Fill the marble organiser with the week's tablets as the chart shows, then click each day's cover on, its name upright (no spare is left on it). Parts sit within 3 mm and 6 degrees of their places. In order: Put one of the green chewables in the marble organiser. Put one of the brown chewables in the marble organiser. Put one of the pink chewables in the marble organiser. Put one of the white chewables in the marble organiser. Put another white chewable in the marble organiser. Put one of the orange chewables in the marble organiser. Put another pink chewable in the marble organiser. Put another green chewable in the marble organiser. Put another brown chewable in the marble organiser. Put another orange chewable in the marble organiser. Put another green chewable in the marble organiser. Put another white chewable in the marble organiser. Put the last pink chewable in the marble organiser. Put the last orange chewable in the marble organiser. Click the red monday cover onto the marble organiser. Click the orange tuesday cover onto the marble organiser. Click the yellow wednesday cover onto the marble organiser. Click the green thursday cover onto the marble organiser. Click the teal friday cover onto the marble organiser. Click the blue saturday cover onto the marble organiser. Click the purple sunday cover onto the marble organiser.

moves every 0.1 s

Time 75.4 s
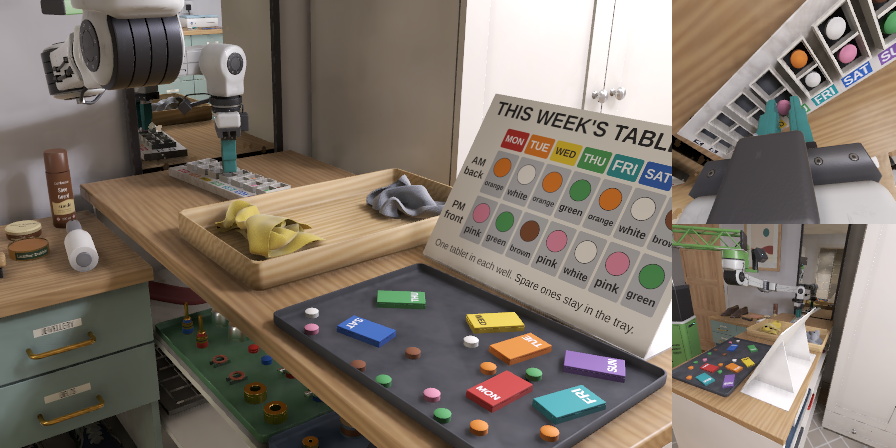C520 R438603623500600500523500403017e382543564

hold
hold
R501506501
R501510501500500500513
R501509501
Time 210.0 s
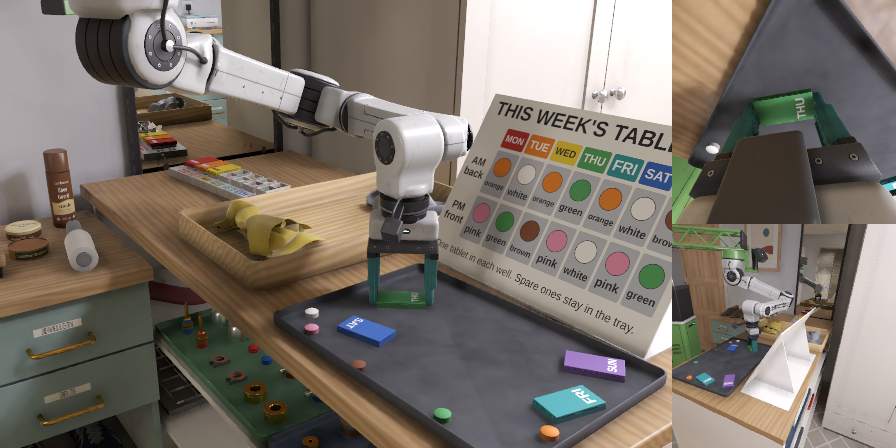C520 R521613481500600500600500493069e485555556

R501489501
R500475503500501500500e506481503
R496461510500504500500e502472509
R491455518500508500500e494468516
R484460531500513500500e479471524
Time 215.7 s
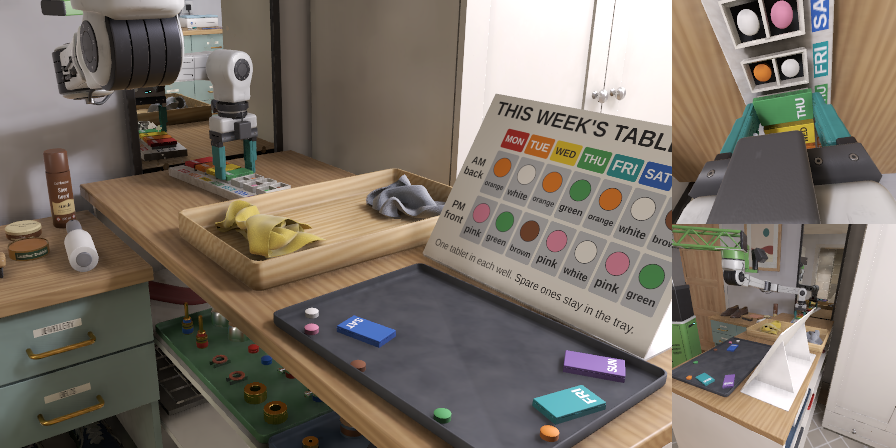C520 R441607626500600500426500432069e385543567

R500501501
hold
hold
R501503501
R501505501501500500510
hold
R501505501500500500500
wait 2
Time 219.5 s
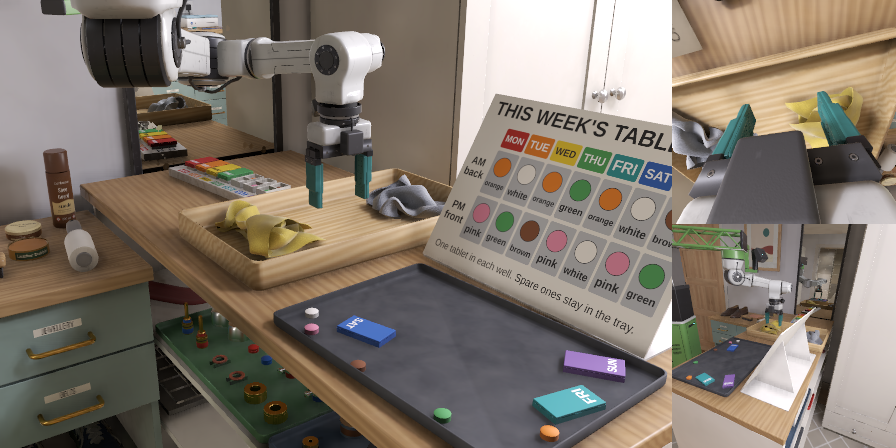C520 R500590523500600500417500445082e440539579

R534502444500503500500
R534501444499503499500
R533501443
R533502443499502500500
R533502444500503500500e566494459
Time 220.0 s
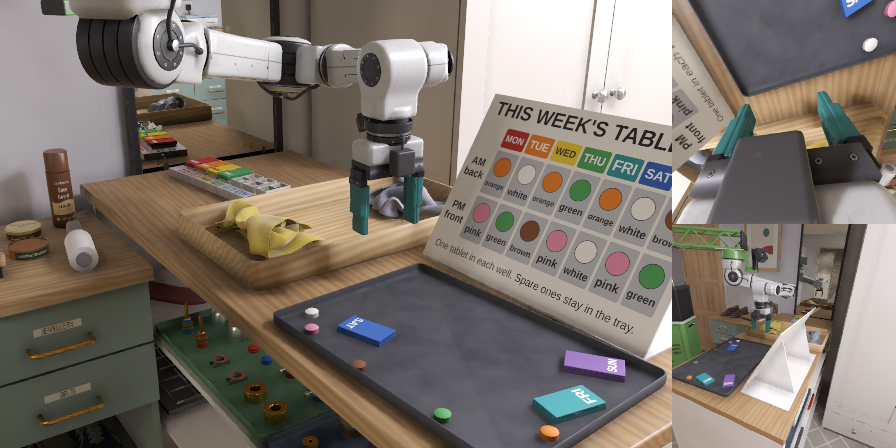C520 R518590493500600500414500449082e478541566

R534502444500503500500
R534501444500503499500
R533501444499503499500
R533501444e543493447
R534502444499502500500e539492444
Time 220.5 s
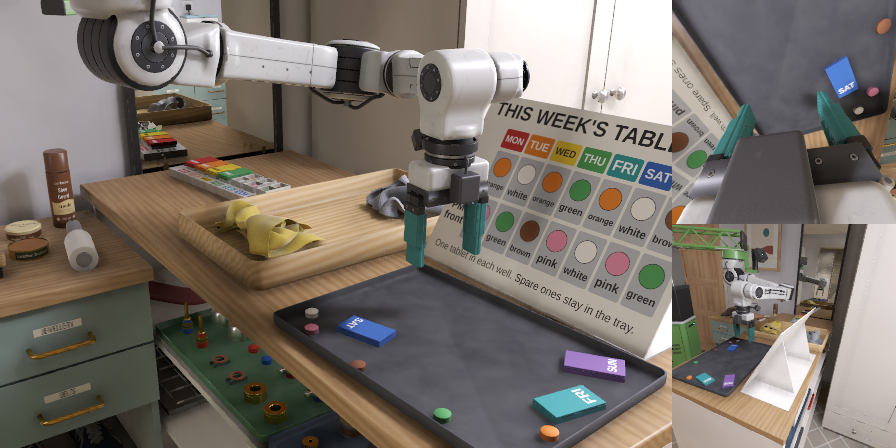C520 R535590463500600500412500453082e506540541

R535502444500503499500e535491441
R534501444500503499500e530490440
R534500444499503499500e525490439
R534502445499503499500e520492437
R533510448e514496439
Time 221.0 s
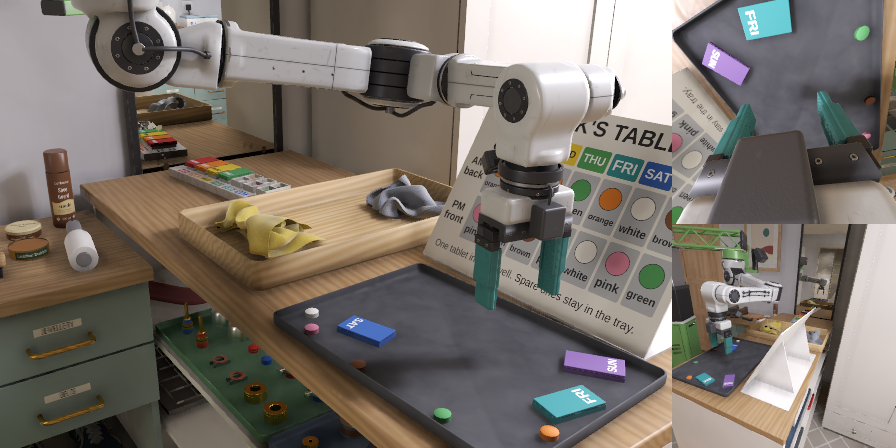C520 R553590433499600500410499457082e520537509

R530519453499502499500e509500442
R523529465499502499500e503511454
R516535477
R510533490
R505525499
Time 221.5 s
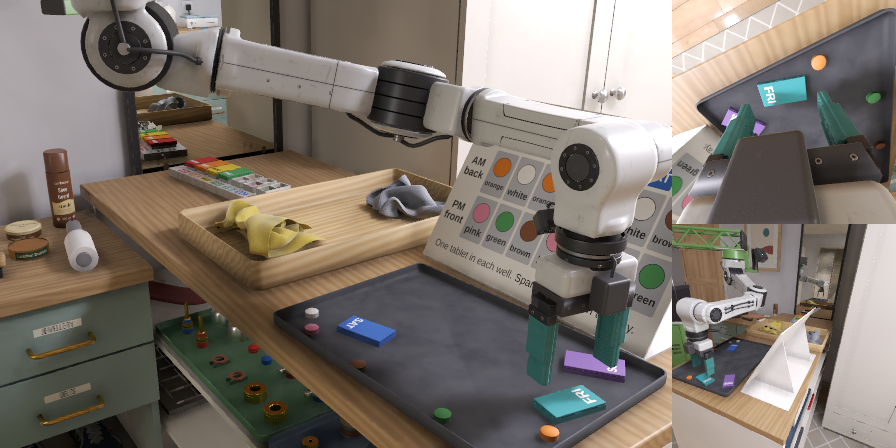C520 R563603416500600500409500460082e522543488

R502514503
R502506502
hold
hold
hold
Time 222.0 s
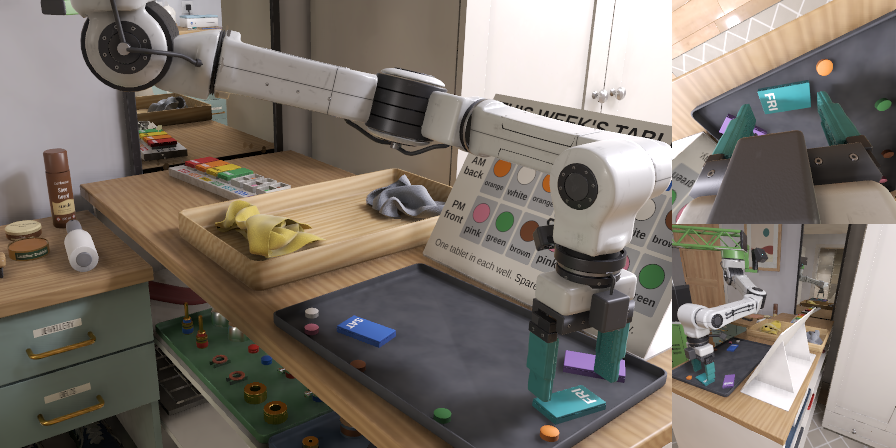C520 R563607416500600500409500459082e522545488

R500511501
R499520500500501500495
R499519500
R501511501
R501506501
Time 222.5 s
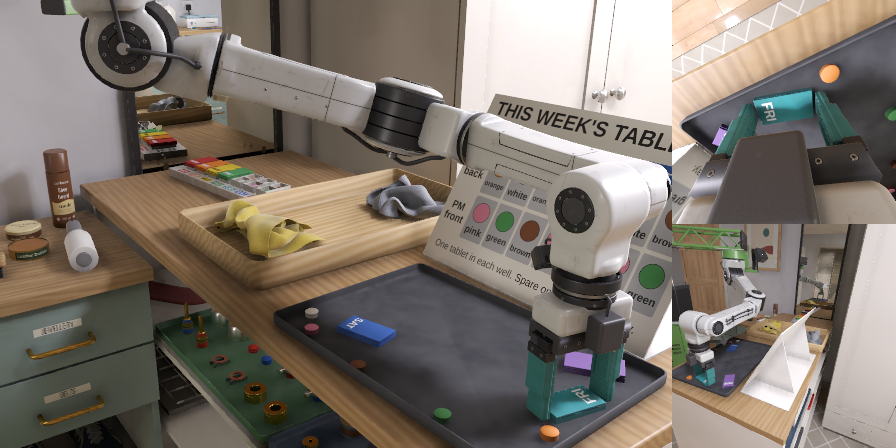C520 R563613416500600500408500460077e521548487

hold
hold
R501501501500500500460
R501501501500500500460
R500501501500500500460
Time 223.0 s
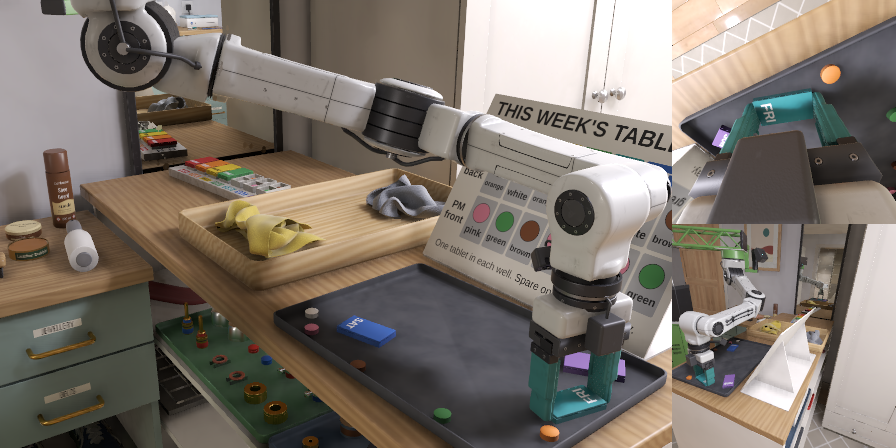C520 R563613416500600500408500460069e521548487

R500501501500500500490
R501502501500500500490
R501502501500500500490
hold
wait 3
R500489501
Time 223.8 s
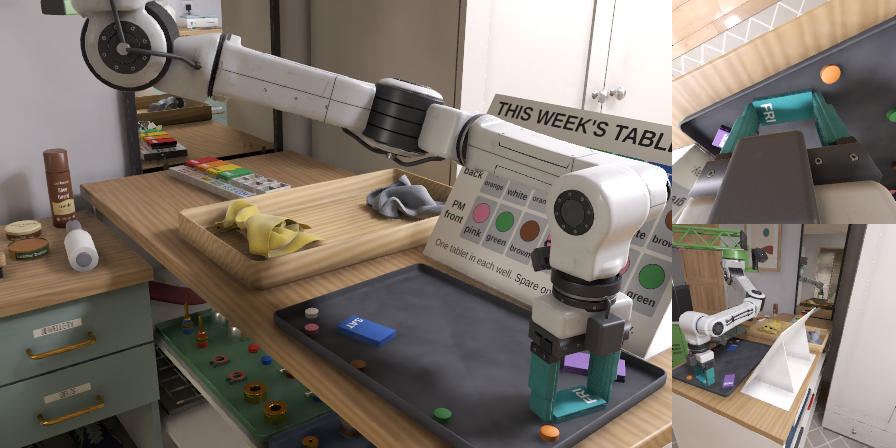C520 R563613416500600500408500460069e521548487

R499475502500499501500
R496460509500495500500e506475512
R491454519500491500500e505473524
R483459533500485500500e501481538
R476470545500479501500e496490548
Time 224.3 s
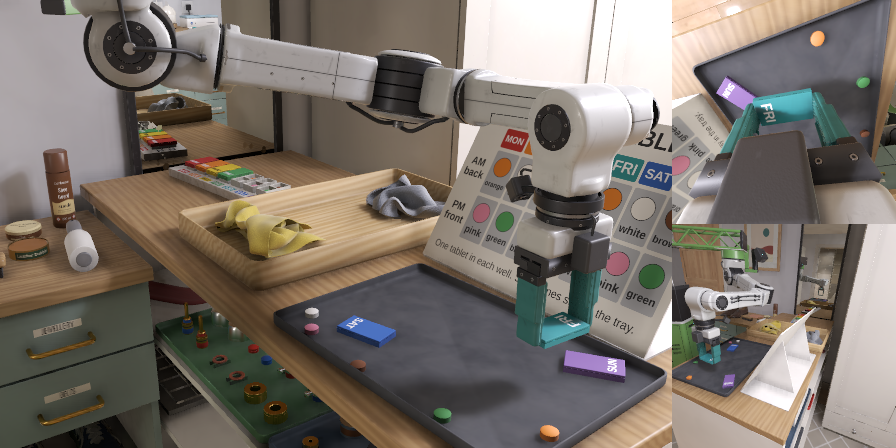C520 R557593425501600500416501445069e522540498

R471485554500474501500e490498556
R469496558500471501500e484505558
R468502560500471501500e479508557
R467502561500471501500e474509556
R467502561500471501500e470502557
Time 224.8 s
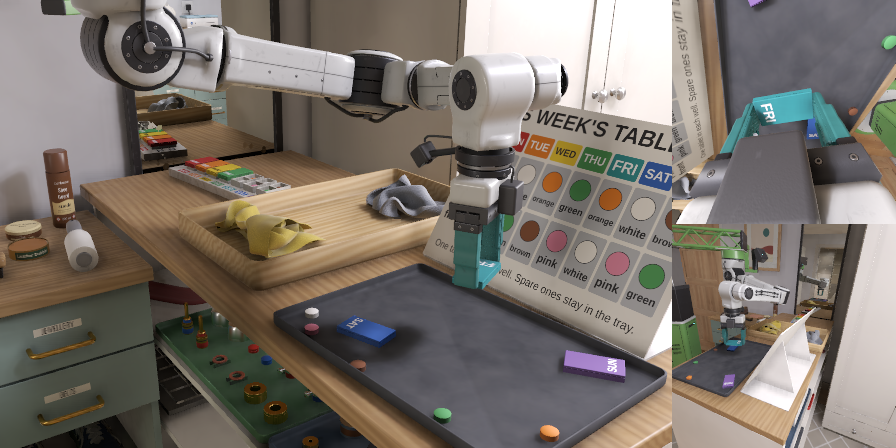C520 R540590455501600500454500411069e512543529

R467502560500471501500e467492556
R468502560500470502500e463492553
R468502560500470502500e457499550
R468503561500471501500e451502547
R467502560500471500500e447488546
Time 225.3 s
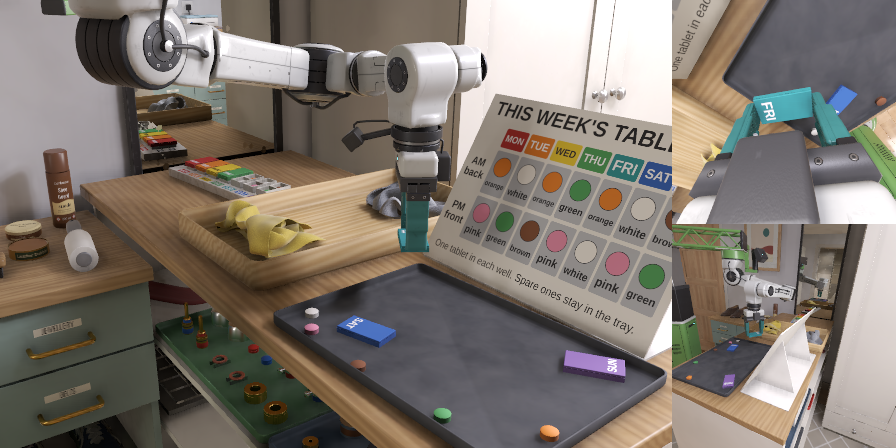C520 R523590486501600500505500400069e489543558

R467502560500471501500e442484544
R467502560500471501500e436491538
R467503560500471501500e431497532
R468502560500471501500
R468502560500471501500
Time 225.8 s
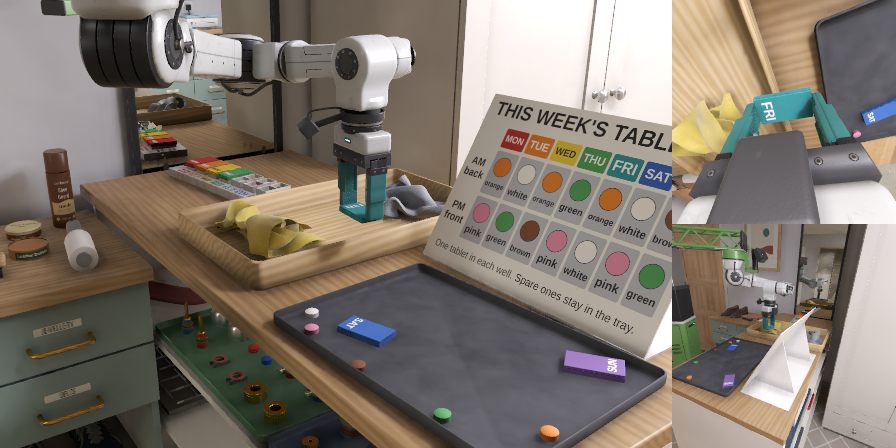C520 R505590517500600500555500416069e453541576

R468501559500471500500
R468502559500471500500e427495505
R469502559500471500500
R469502560500471501500
R468502559500471501500
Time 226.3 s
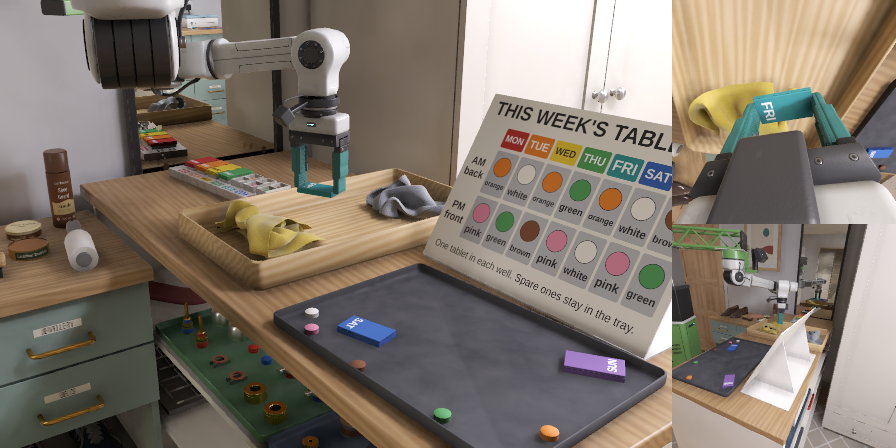C520 R488590548500600499590500456069e415541578

R468501559501471500500e446494487
R468501559501472500500e452492486
R468502560500472500500e460491486
R468503560500471500500
R469502559501471500500
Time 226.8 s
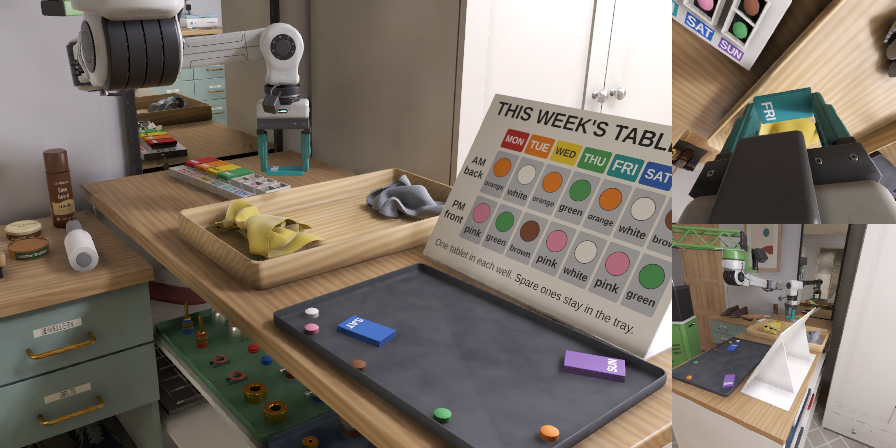C520 R470590578500600499600500507069e391540570

R469501559501472501500
R469501560500471501500e483493492
R468503559500471500500e487492494
R470509555501473500500
R474516550501476500500
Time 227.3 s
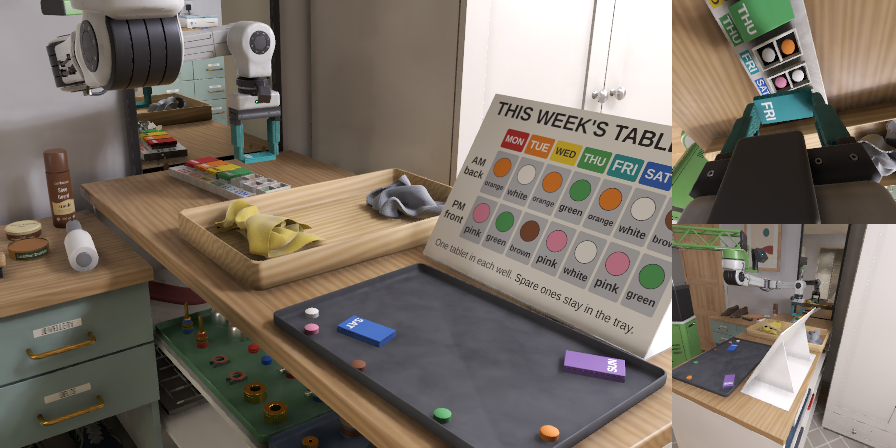C520 R455591605500600499586500552069e384540566

R481524539501482500500
R487530527501488500500
R495528514501494501500
R499522505e499504498
R502512501500500500500e498499499
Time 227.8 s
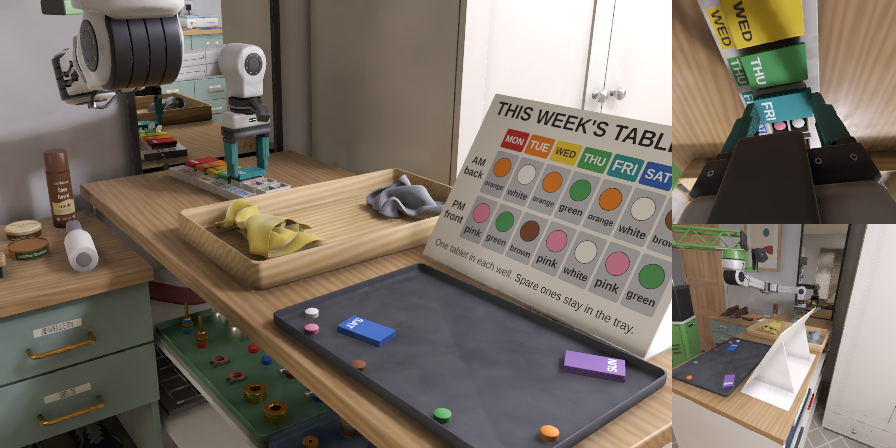C520 R448604617500600500574500568069e385545566

hold
R501502501
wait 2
R500504502
R499505502
R499507502
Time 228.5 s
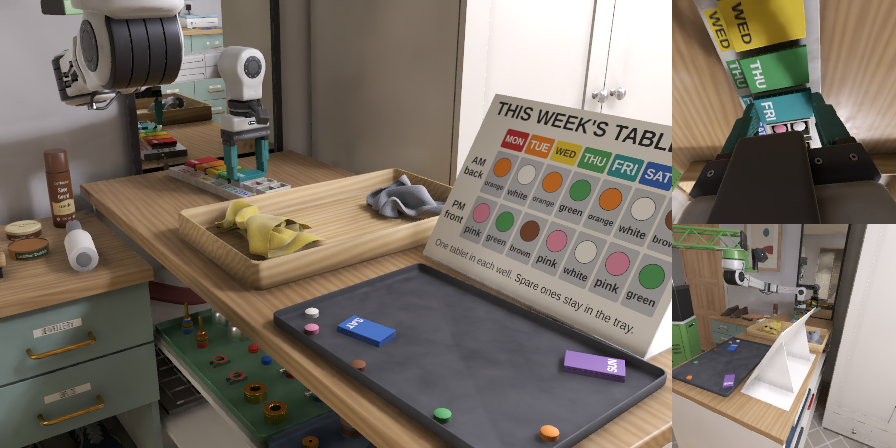C520 R448605617500600500574500568069e385546566

R500507502
R500508502501500500500
R500508502
R500506502
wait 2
R500502502
R500499502
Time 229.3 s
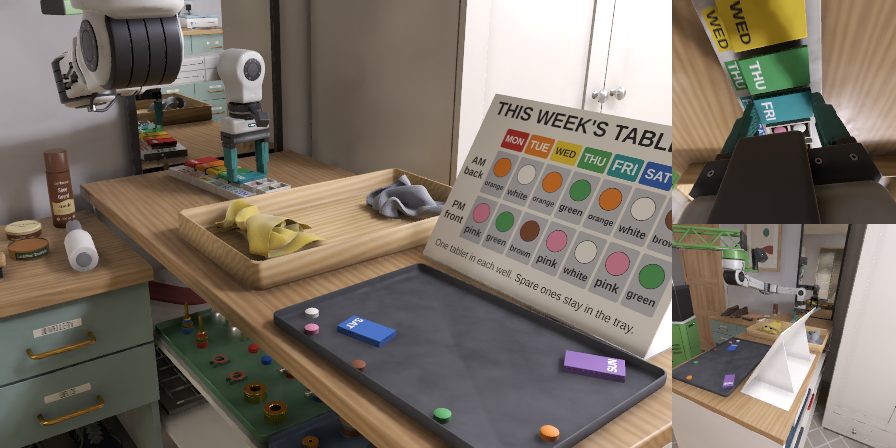C520 R448606617500600500574500568069e385547566

R500495502
R500493502
hold
R501502501
R501504501
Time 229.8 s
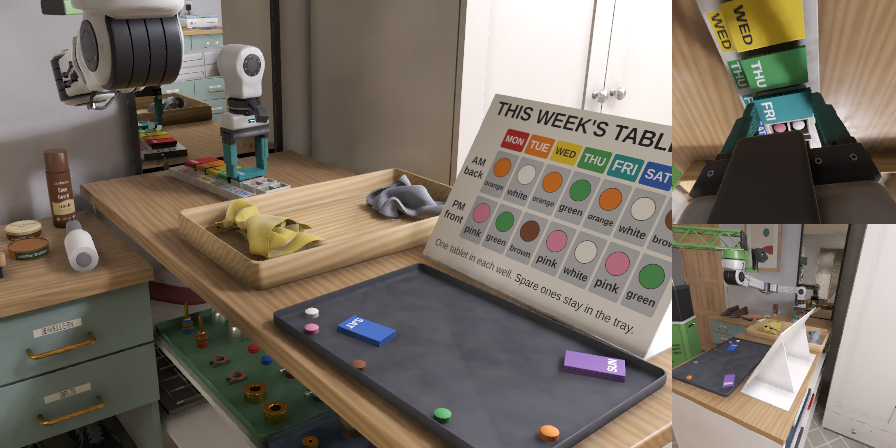C520 R448604618500600500574499568069e385546566

hold
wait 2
R501502500
R501503499499500501500
R501504500
R501506501
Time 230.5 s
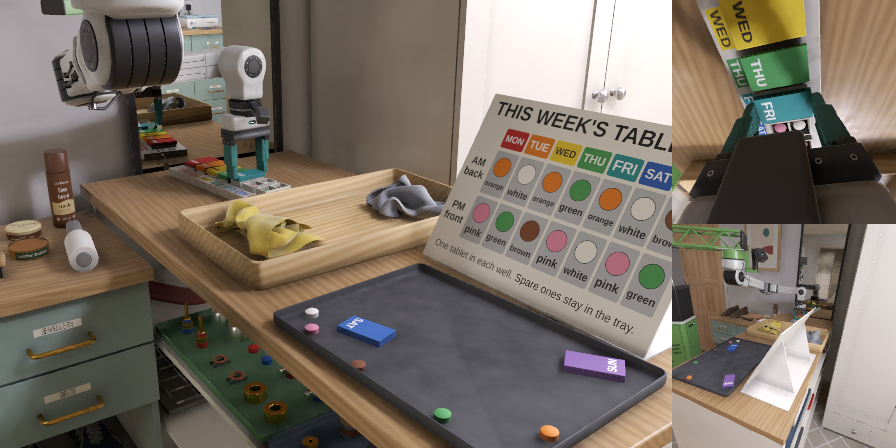C520 R448604617500600500574501568069e386546566

R500507501
R500507501
hold
R501503501
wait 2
R501506501
R501509501
R501511501
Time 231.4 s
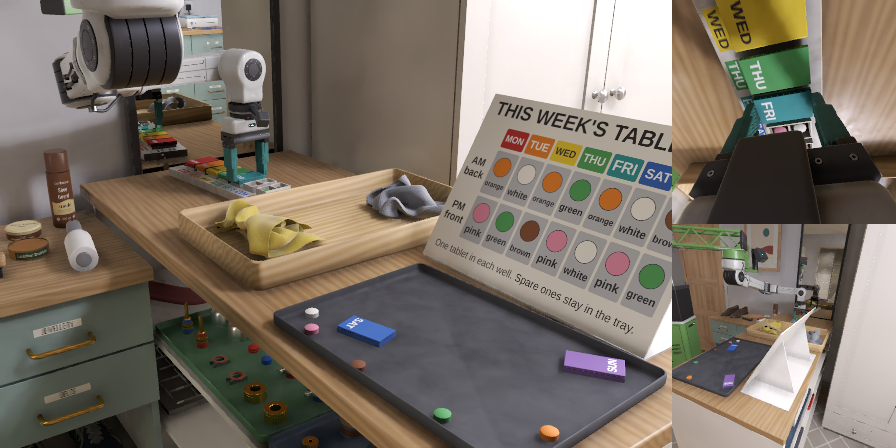C520 R448606617500600500574500568069e386547566

R501513501
R501512501500500500500
hold
R500508501
R501504501
R501502501e496493500
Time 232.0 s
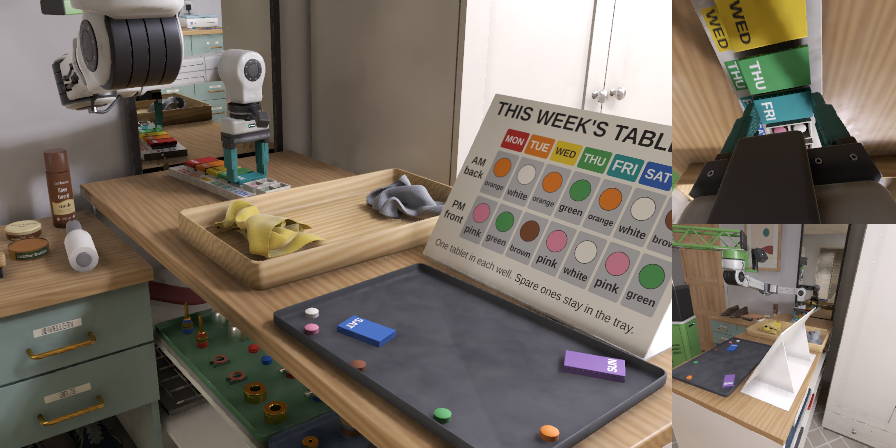C520 R448606617500600500574500568069e386547565

R501501501
hold
hold
R501503501
R501504501500500500510
R501505501
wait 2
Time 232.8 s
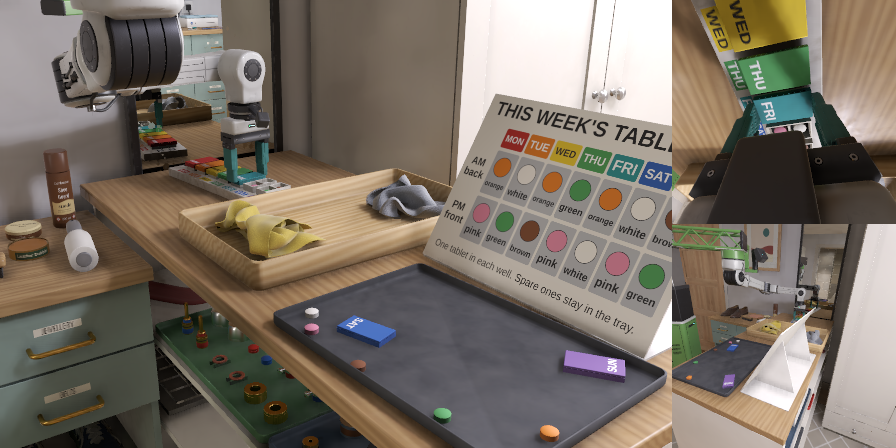C520 R448606617500600500574500568069e385547566

hold
hold
hold
hold
R500490501
R501478499500500500503
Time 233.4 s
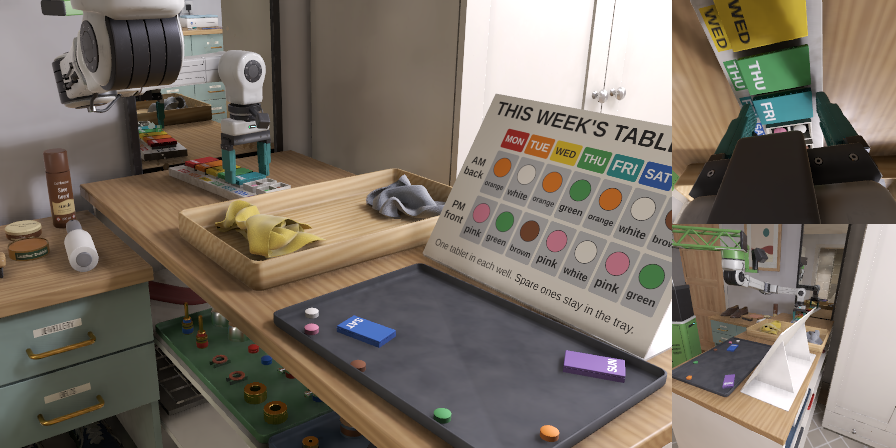C520 R448605617500600500574500568079e385546566

R504467492500502500500
R507464482500505501500e491477500
R512473468500509501500e490482498
R517487455499511500500e491492496
R521497446499514500500e492500495
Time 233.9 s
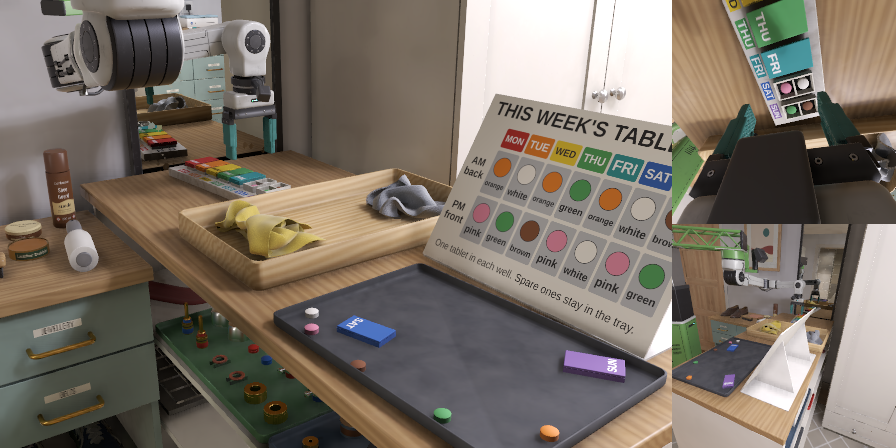C520 R453590604500600500581500559082e382540565

R523501442499515500500e495501497
R523503440499515500500e501502500
R523503439499515500500e506502503
R523502438499516500500
R523502439499516500500
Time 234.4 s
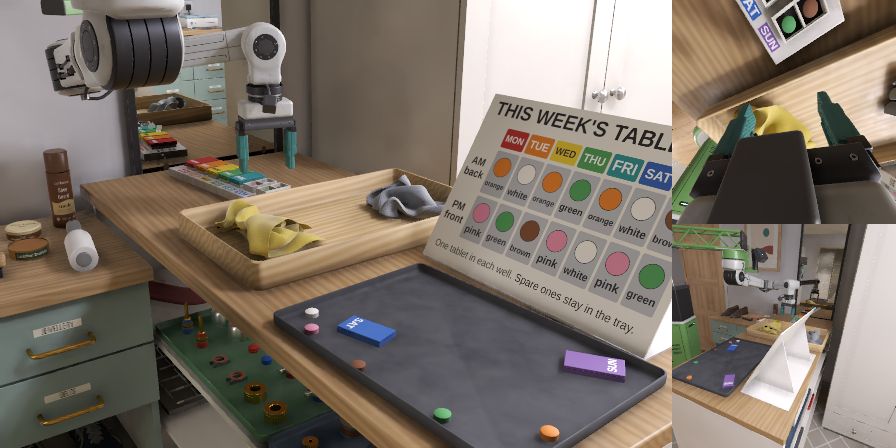C520 R464590576500600501593500537082e384542566

R524502439499516500500
R524503439499516500500e531489518
R523503439499516500500e539481521
R523502440499515500500e548488521
R523502439499515500500e561499518
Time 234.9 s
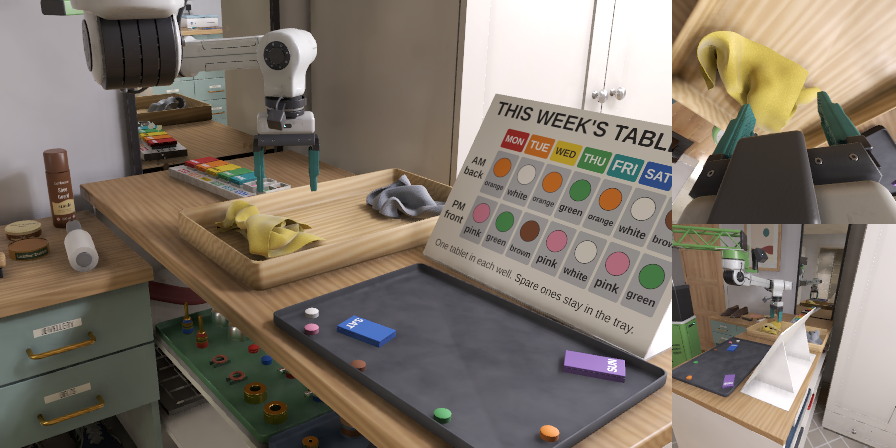C520 R475590544499600501600500509082e403539575

R523502439499516500500e572503514
R523502439499516500500e581503509
R523502440499516500500
R523502440500515500500
R523501439500515499500e597499481
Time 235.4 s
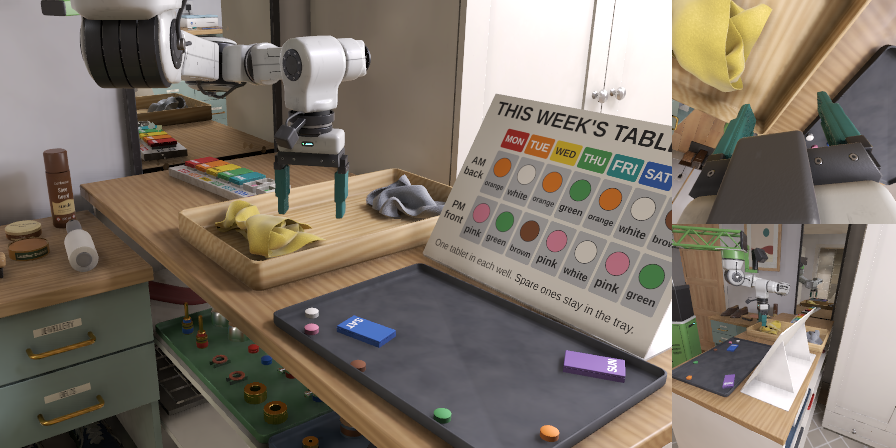C520 R489590508499600501598501478082e445543578

R523501439499516499500e595483473
R523502440499516500500e590481465
R523502440499515500500e583490454
R523503440499515500500e574498446
R522510444499515500500e561502445
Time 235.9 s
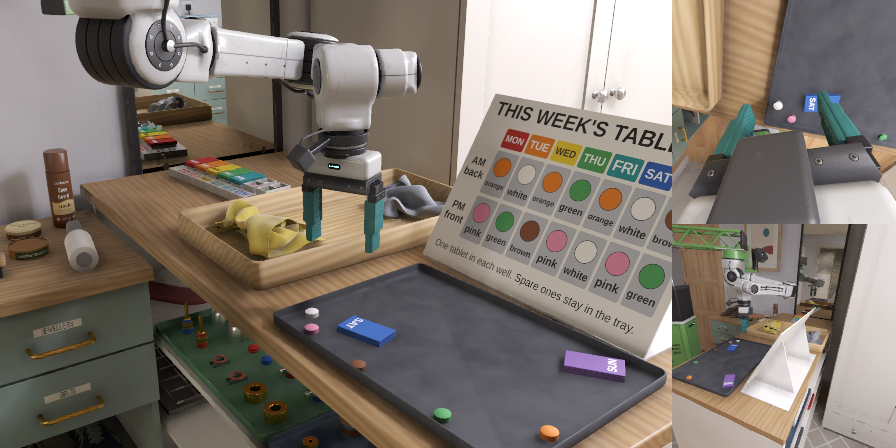C520 R501590476500600500588500452082e490539558

R519519449499513500500
R515529462499510500500
R511535475499507499500
R506533488
R503525496
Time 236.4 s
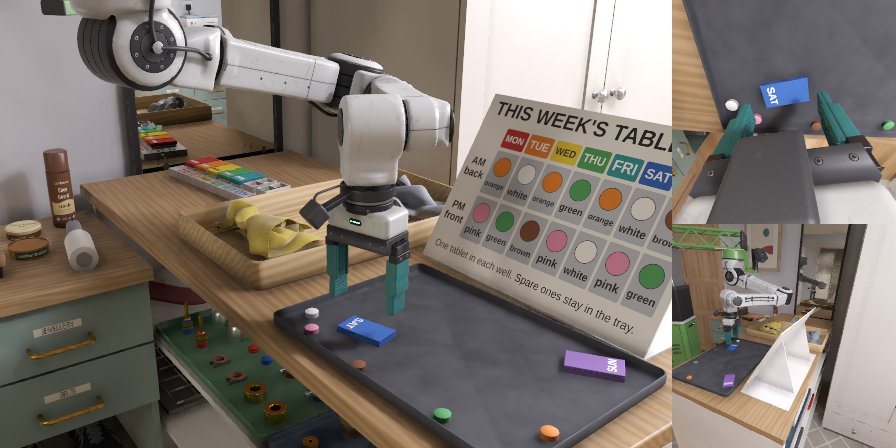C520 R507604457500600500579500438082e504547541

R502514501500500500500
R501506502
hold
hold
hold
R500512501e502499498
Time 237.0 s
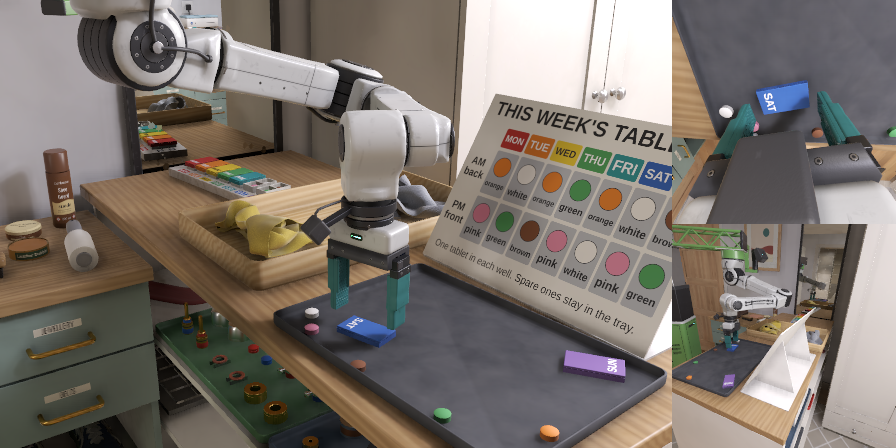C520 R508607457500600500579500438082e503549541

R500520501500500500495
R500519501
R501512501
hold
hold
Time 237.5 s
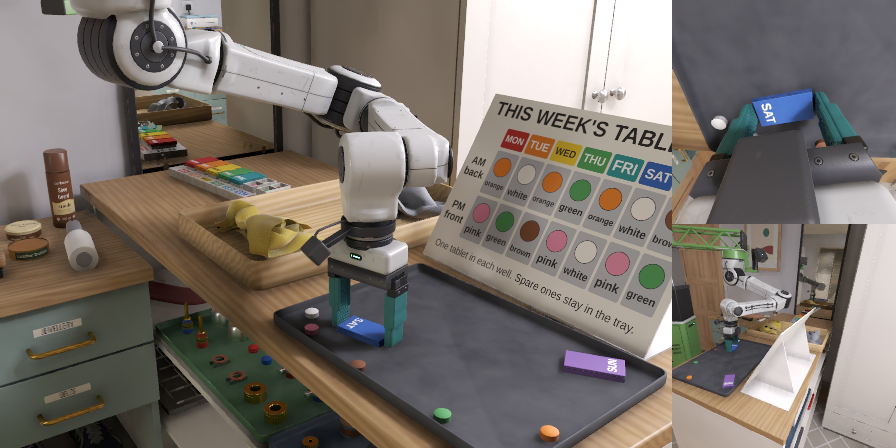C520 R507614457500600500579500438077e502551541

hold
R500501501500500500460
R500502501500500500460
R501502501499500500460
R501502501499500500490
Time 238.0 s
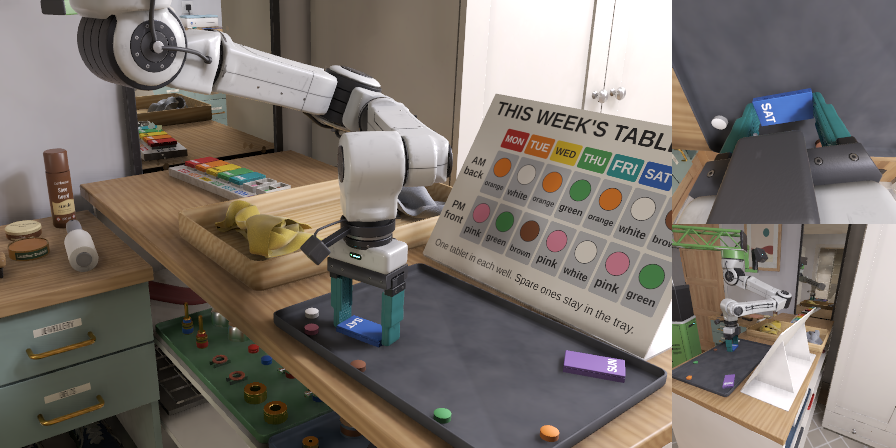C520 R507613458500600500579500438069e502552541

R501502501500500500490
R500502501500500500490
hold
hold
hold
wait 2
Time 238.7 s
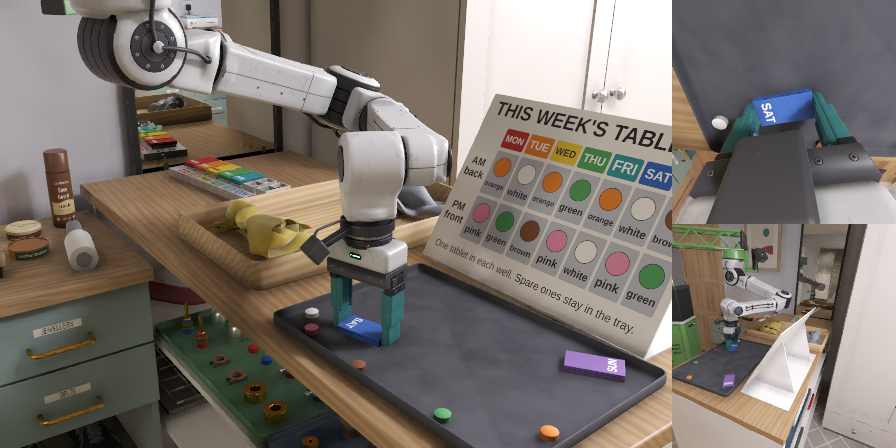C520 R507613458500600500579500438069e502552541

R501490501
R500476502500499500500
R498461510500497500500e504474506
R494454521500495500500e497469516
R489459536500491500500e483472529
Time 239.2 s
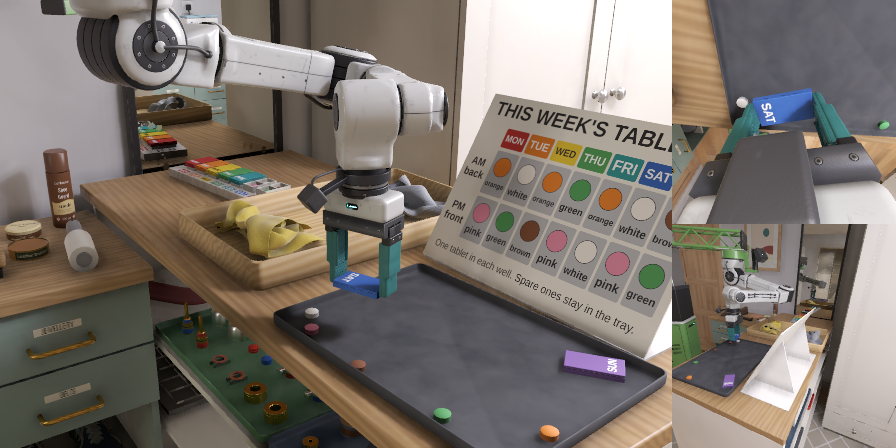C520 R506596463501600500582499443069e501543545

R485471548500488501500
R482485558500485501500
R480496563500483501500
R479502565501483500500e427493547
R479503564501483500500e421490540
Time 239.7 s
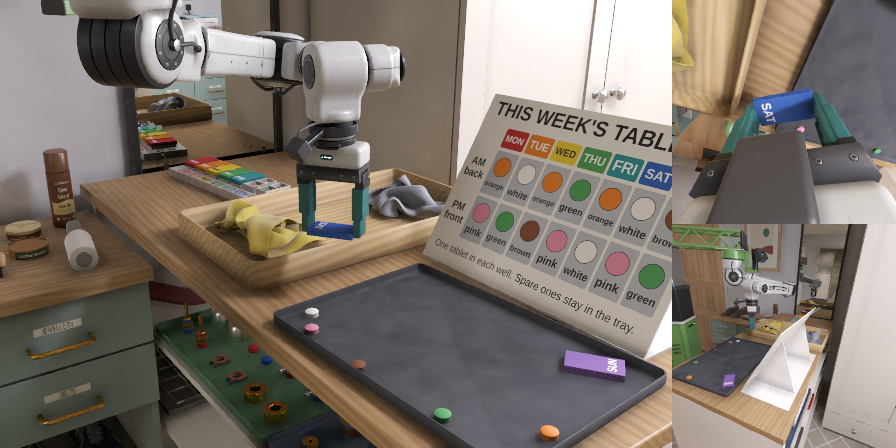C520 R495590494501600500595499468069e471539570

R479502564500483501500
R480502564500483501500
R480502564500483500500
R480502564501483500500
R479501564501483500500e423487495
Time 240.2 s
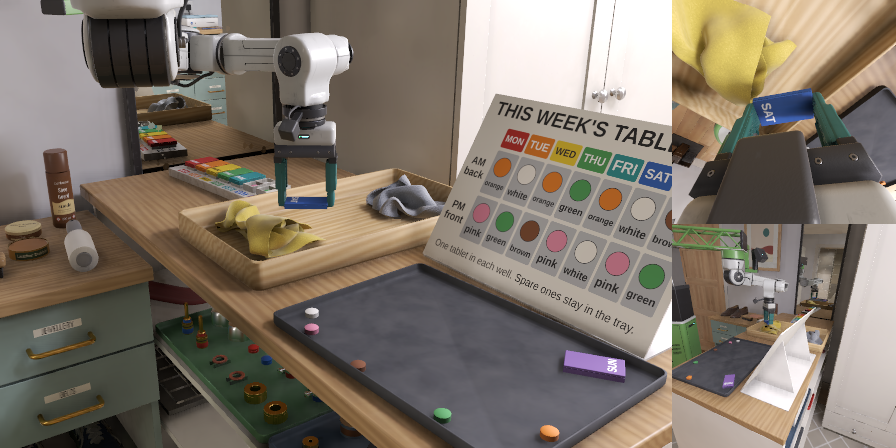C520 R484590527500600500600500499069e424537580

R480501564500484501500e432487490
R480502564500484500500
R480502564500483500500e447500483
R480502564501483500500
R480502564501483500500
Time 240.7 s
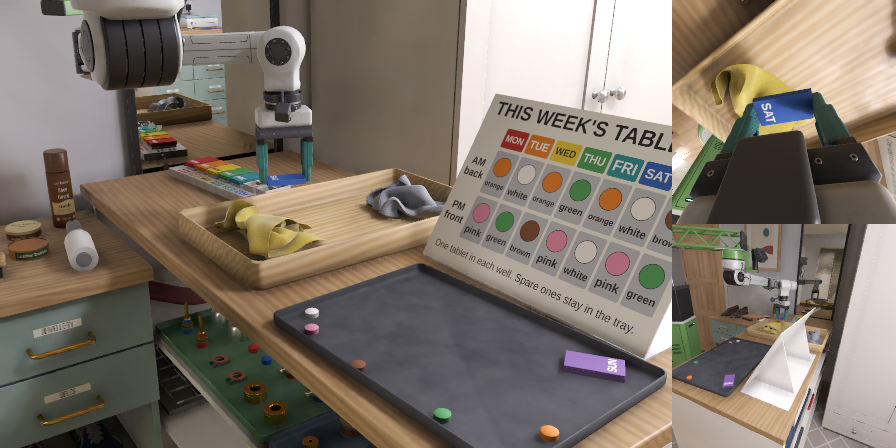C520 R473590560500600499596500529069e393536572

R480502564501483500500
R480502564500483500500
R481502564500483500500
R481503563501483501500
R482509560501485501500
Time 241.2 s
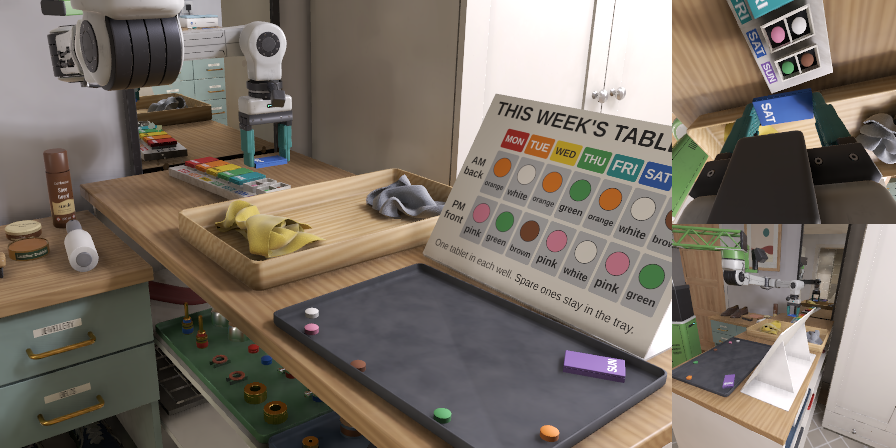C520 R461591593500600499583500556069e384536567

R484516554501486500500
R488525542501489500500
R493529528501493500500
R498528515
R501521506500499500500
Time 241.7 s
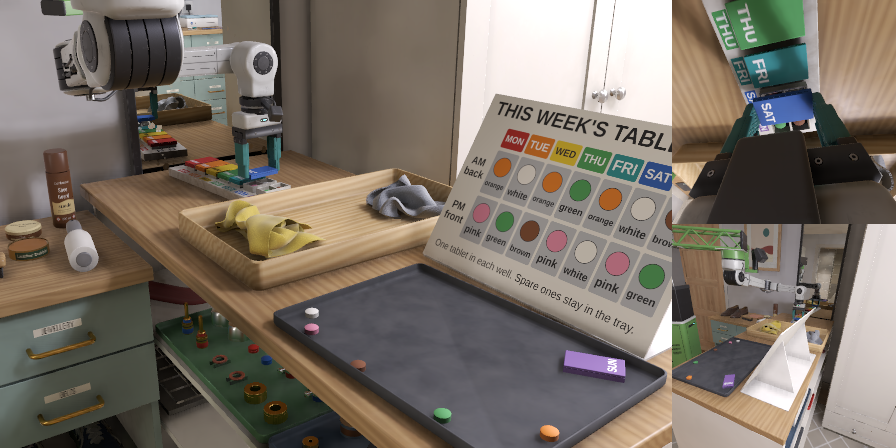C520 R456601609500600500574500567069e386542567

R502513501
hold
hold
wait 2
R501503501
R501505501501500500500
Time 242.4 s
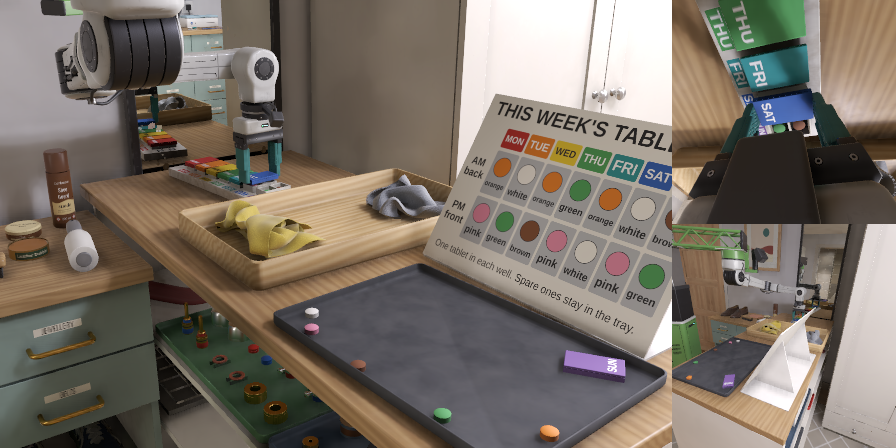C520 R456604609500600500574500568069e386544567

R501507501
R501507501
R501507501
R501506501
R501505501
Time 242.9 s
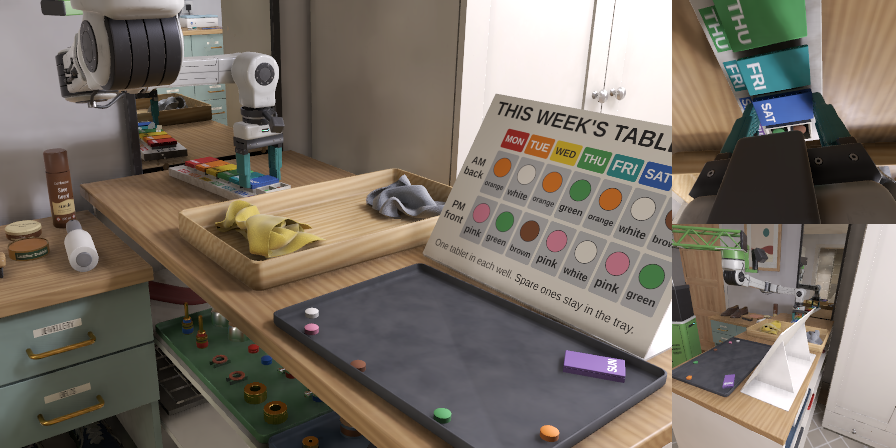C520 R456607609500600500574500568069e386545567

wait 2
R500506501
R500509501
R500511501
R501513501
hold
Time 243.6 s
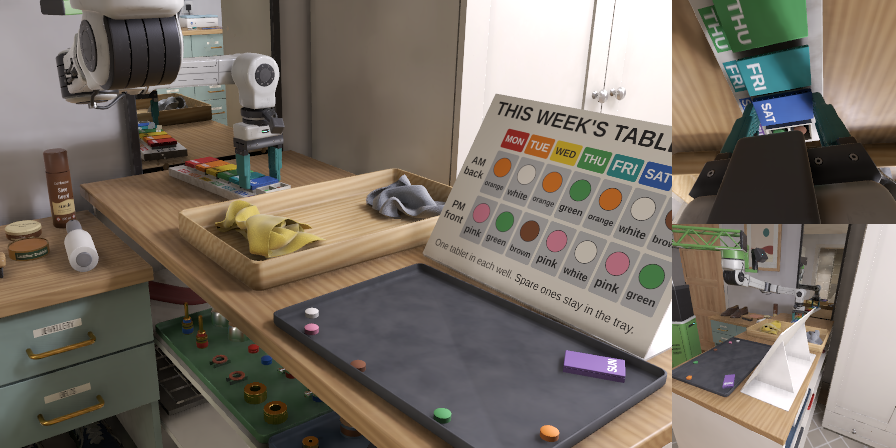C520 R456607609500600500574500568069e387545567

R501512501
R501508501
R501505501e496495499
R501503501
R501501501
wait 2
R501503501
R501505501500500500510
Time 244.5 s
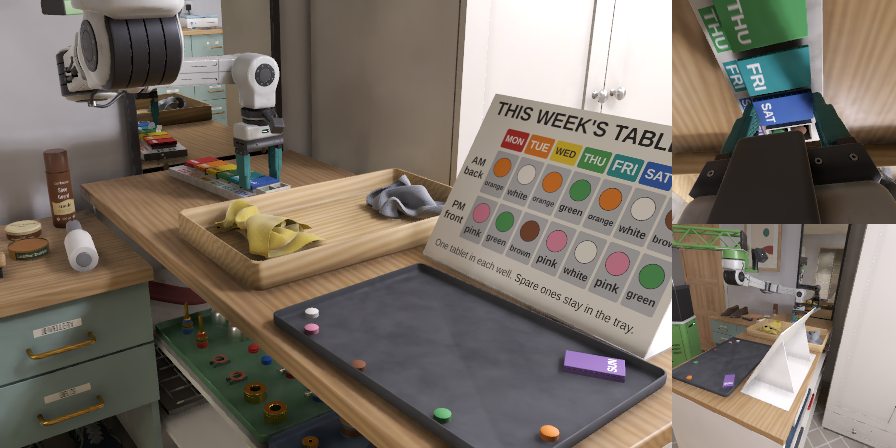C520 R456607609500600500574500568069e386545567

hold
hold
hold
hold
hold
hold
